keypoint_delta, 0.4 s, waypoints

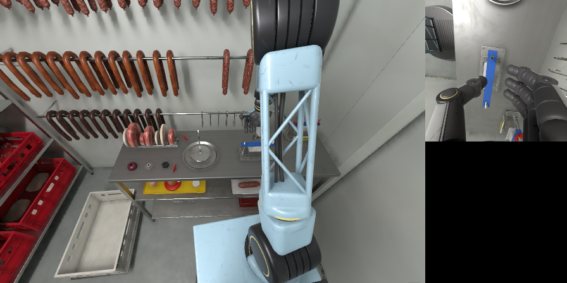R 230 674 640, -1 100 1, -13 -1 99, 37, tips 0 -31 176, 30 29 178, 0 29 178, -30 29 178. Camera 856, 0 76 65, 100 0 0

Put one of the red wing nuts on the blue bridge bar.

R365535549509499471473499521t500486500i500514500m500514500r500515500
